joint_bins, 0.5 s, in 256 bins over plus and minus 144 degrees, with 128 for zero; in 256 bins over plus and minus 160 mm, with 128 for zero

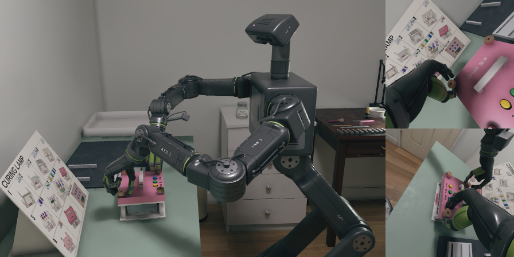R joints 86 28 -92 99 90 -49 -7, 456 28 108, 0 0 -100, 23 97 0, 32, tips 15 23 124, 24 70 126, 6 70 125, -10 40 65, -22 39 58. L joints 65 47 -63 99 53 -70 35, 564 202 107, 0 0 -100, -97 23 0, 32, tips 15 -23 125, 24 -70 125, 6 -71 125, -10 -40 66, -21 -39 59. Torso joints 385. Base. Camera 357 1273 661, -2 -95 -31, -100 3 -2

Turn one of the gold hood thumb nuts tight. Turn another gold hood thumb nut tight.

121 116 141 104 144 97 73 59 128 131 127 128 123 128 128 124 128 128 128 128 128 128 128 129 116 127 124 110 98 170 56 128 123 129 128 132 128 128 131 128 128 128 128 128 128 128 129 128 128 128
